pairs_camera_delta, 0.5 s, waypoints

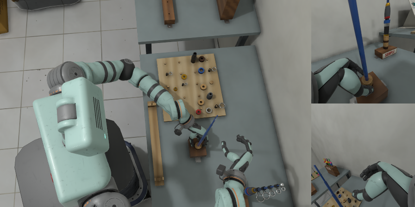R 237 118 908, -28 -60 75, 95 -30 11, 38, tips 13 14 104, 18 65 105, 3 65 106. L 184 176 1252, 1 82 57, -100 1 0, 21, tips 13 -16 105, 12 -63 106, 5 -36 62. Base. Camera 1305, 0 -34 -94

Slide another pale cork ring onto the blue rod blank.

R: position x=+0 y=+0 z=+0 thumb thumb_x=+0 thumb_y=+0 thumb_z=+0 index index_x=+0 index_y=+0 index_z=+0 middle middle_x=+0 middle_y=+0 middle_z=+0 | L: position x=+0 y=-20 z=+3 grip=+4 thumb thumb_x=+0 thumb_y=+3 thumb_z=+0 index index_x=+0 index_y=-2 index_z=+0 middle middle_x=-1 middle_y=+0 middle_z=+0 | base forward=+0 left=+0 turn_left=+0.0
